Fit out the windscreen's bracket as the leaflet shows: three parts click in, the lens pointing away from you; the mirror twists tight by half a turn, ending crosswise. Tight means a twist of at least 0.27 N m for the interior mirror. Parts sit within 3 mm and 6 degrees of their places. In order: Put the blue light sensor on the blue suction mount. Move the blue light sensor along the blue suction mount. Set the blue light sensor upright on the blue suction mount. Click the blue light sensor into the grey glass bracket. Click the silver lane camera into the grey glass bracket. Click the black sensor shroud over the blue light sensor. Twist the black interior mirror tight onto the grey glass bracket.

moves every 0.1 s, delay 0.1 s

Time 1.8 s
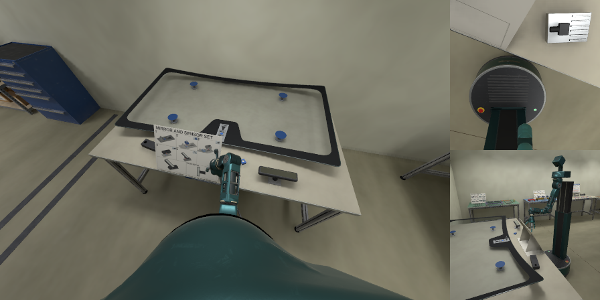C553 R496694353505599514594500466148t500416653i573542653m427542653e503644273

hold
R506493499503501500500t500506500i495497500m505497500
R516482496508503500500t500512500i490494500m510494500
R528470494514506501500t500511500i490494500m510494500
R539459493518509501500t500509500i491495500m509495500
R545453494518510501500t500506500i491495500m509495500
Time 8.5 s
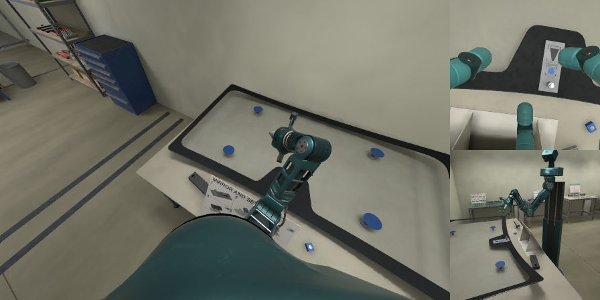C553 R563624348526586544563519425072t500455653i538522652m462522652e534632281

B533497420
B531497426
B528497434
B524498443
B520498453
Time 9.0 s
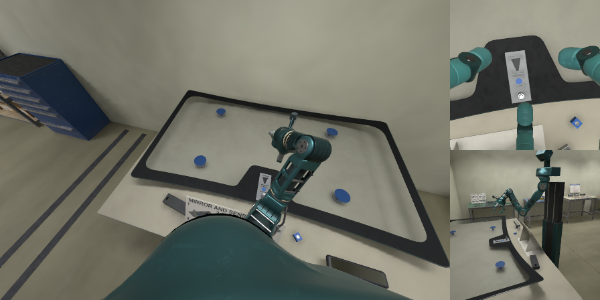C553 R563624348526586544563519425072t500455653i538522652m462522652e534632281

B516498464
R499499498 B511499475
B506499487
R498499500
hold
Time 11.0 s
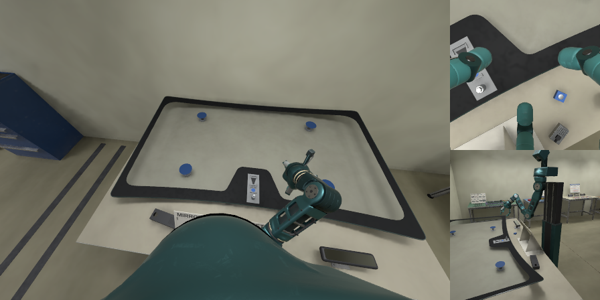C553 R575645318533587536543520412072t500455653i538522652m462522652e524644258

R510551461498513502500
R509551461498513504500
R509552462497512505500
R508552464495512507500
R507552465494512509500
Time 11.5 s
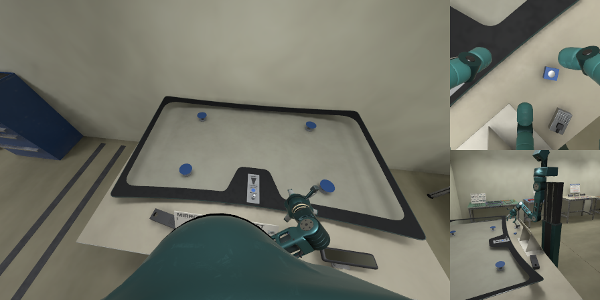C553 R580671297535590525521518404072t500455653i538522652m462522652e507649246

R505550468494510510500
R503547472494508509500
R502539481495506506500
R501530489497504504500
R500516496
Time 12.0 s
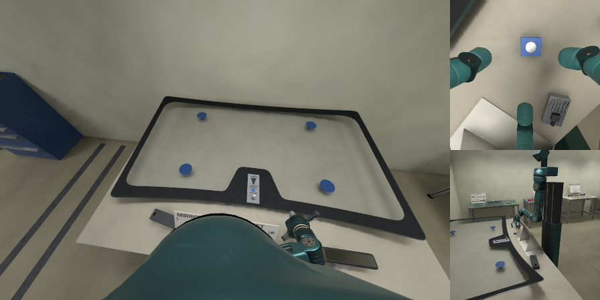C553 R582697281523597511502511401072t500455653i538522652m462522652e505649244

R499505499
hold
hold
R507509502497500507500t500503500i498499500m502499500
R512519503494500514500t500506500i496497500m504497500
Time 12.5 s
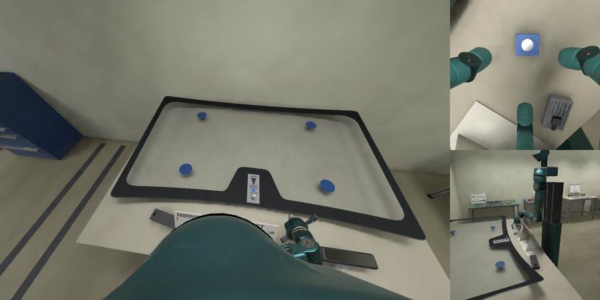C553 R582701280522597510501510400072t500455653i538522652m462522652e505649244

R514524504493499515500
R511526503494499513500t500506500i496497500m504497500
R506524501t500505500i496497500m504497500
R502519500499500502500i495497500m504497500
R499515500t500505499i495497499m505497499
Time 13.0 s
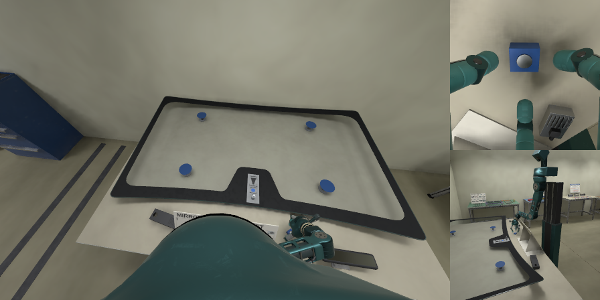C553 R586713280500600500500500400059t500463653i533519653m467519653e522646248

R499512500t500513496i485492495m515492495
R500510500t500500499i499500500m501499500
R501507500t500496501
Ri507504502
hold
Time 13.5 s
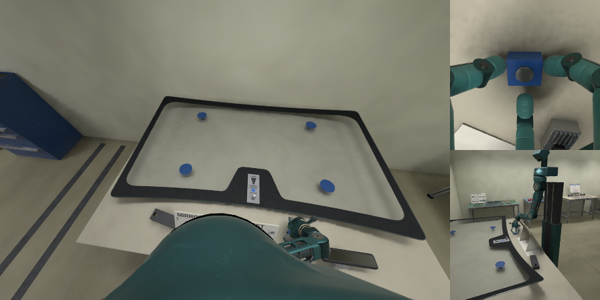C553 R587720281500600500500500400045t500468651i527515652m474515652e524645249

hold
R499500500
Rt500503500i498499500m502499500
Rt500509500i493496500m507496500
Rt500512500i490494500m510494500
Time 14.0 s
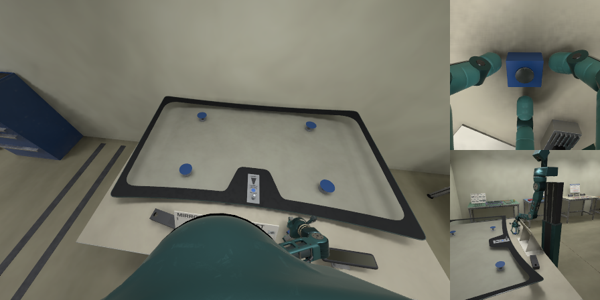C553 R587720281500600500500500400051t500466653i530517652m471517652e525645249

Rt500505500i491495500m504498500
Ri501500500m504497500
Rt500507497i492496497m506496497
Rt500520492i479488489m520488489
Rt500529485i467481479m530483479
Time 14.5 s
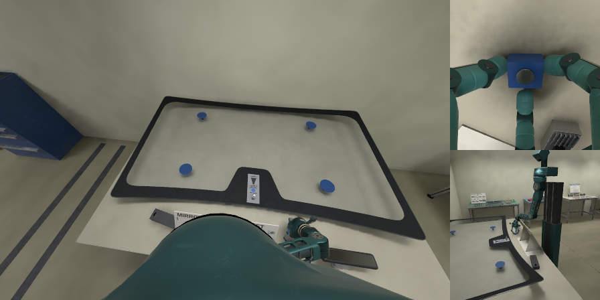C553 R587720281500600500500500400035t500473653i525514653m480512652e524645249

Rt500529484i464479475m527484480
R500497500t500527486i467481478m521488486
R501492501t500520490i474484485m514492492
R503483504501495498500i474484485m513492493
R507474509503488495500i474484485
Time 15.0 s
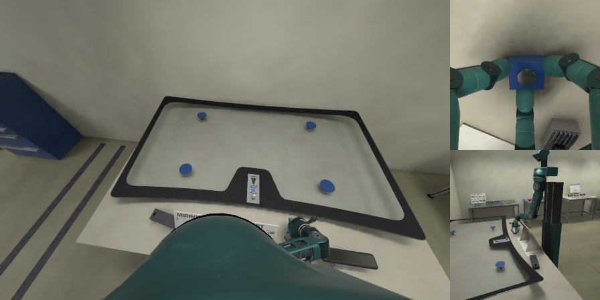C553 R587718281500600500500500400027t500476652i523514652m487507648e524645249

R514472519504476490500i474484485m514492492
R520475528505465485500t500522489i472483483m516491490
R524479533504459483500t500525487i469481480m519489487
R524483533502458482500t500527486i466479477m522488485
R523485533499458482500t500528484i465478475m523487483
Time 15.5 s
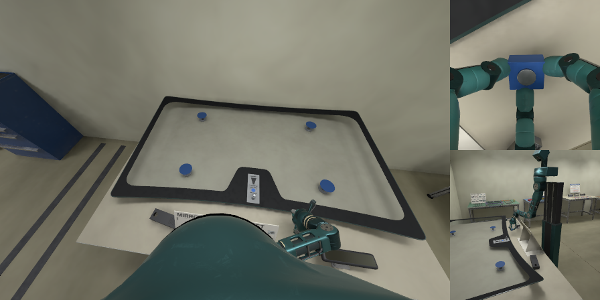C553 R596706292518598511547501412027t500476652i523514652m487508648e530643252

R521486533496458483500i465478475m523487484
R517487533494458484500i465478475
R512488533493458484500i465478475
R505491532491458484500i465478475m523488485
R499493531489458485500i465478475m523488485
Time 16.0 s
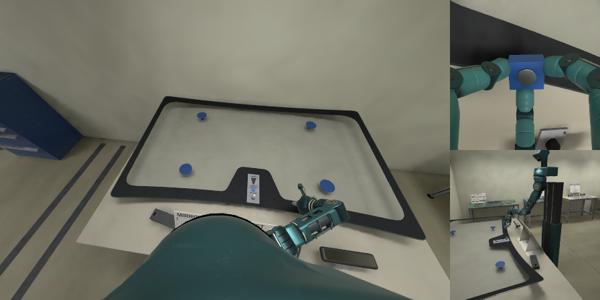C553 R606699310534591525592474470027t500476652i523513652m487507648e543635263

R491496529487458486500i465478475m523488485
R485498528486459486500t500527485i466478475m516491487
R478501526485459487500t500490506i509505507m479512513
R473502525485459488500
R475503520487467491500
